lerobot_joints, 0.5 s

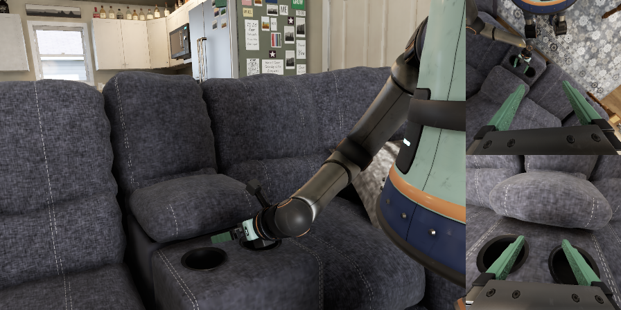R joints 30 31 -76 101 -24 -99 -73, 460 -242 622, 70 -55 -45, -62 -79 0, 80. L joints 146 -13 -127 44 -20 104 -133, 409 -44 1104, 0 0 -100, 0 100 0, 80. Torso joints 189. Camera 232 457 959, 29 -94 -19, -96 -28 -5
{"right_j1.pos": 29.7, "right_j2.pos": 31.5, "right_j3.pos": -76.4, "right_j4.pos": 100.7, "right_j5.pos": -23.8, "right_j6.pos": -99.2, "right_j7.pos": -73.2, "right_grip.pos": 100, "left_j1.pos": 146.3, "left_j2.pos": -13.2, "left_j3.pos": -127.0, "left_j4.pos": 44.3, "left_j5.pos": -19.8, "left_j6.pos": 103.9, "left_j7.pos": -133.2, "left_grip.pos": 100, "t1.pos": 189.1}

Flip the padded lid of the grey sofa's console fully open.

{"right_j1.pos": 32.6, "right_j2.pos": 29.3, "right_j3.pos": -72.6, "right_j4.pos": 87.1, "right_j5.pos": -21.2, "right_j6.pos": -92.4, "right_j7.pos": -71.1, "right_grip.pos": 100, "left_j1.pos": 146.3, "left_j2.pos": -13.2, "left_j3.pos": -127.0, "left_j4.pos": 44.3, "left_j5.pos": -19.8, "left_j6.pos": 103.9, "left_j7.pos": -133.2, "left_grip.pos": 100, "t1.pos": 189.1}
